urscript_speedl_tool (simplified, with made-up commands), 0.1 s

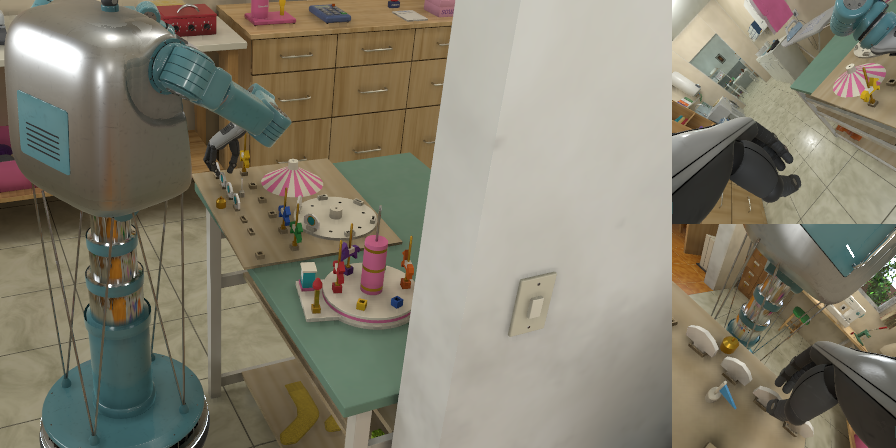R -245 1018 2045, 0 100 0, -92 0 -38, 20, tips 15 29 125, 21 65 126, 4 65 125. L -384 864 2332, 3 100 3, -96 3 -29, 18, tips 15 -30 124, 21 -63 125, 4 -63 125. Base. Camera 1084, 4 50 87, 100 -7 0

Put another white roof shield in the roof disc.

right: speedl(in_tool([-0.002, 0.002, 0.045, 0.00, 0.00, 0.00]), a=5)
right: rq_move(201)
right: set_thumb([0.000, 0.000, 0.000])
right: set_index([0.000, 0.000, 0.000])
right: set_middle([0.000, 0.000, 0.000])
left: speedl(in_tool([0.000, 0.000, 0.000, 0.00, 0.00, 0.00]), a=5)
left: rq_move(206)
left: set_thumb([0.000, 0.000, 0.000])
left: set_index([0.000, 0.000, 0.000])
left: set_middle([0.000, 0.000, 0.000])
set_base([0.000, 0.000, 0.00])
